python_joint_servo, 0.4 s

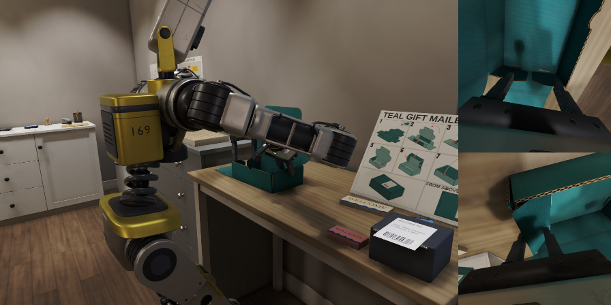R joints 66 27 -82 114 -139 82 -99, 452 -20 66, 50 17 -85, -11 99 13, 36. L joints 108 44 -122 107 -82 69 -33, 425 199 80, -1 0 -100, -100 0 1, 82. Torso joints 357. Base. Camera -278 -805 386, 52 83 -23, 84 -54 -4
right.servo_j([1.160, 0.469, -1.436, 1.984, -2.433, 1.434, -1.726])
right.gripper.move(0.036)
left.servo_j([1.885, 0.771, -2.122, 1.866, -1.433, 1.198, -0.567])
left.gripper.move(0.082)
torso.move(0.357)
base.move(0.000, 0.000, 0.000)

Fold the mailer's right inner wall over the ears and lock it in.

right.servo_j([1.167, 0.426, -1.458, 1.948, -2.441, 1.489, -1.708])
left.servo_j([1.862, 0.771, -2.141, 1.874, -1.468, 1.166, -0.546])
torso.move(0.356)
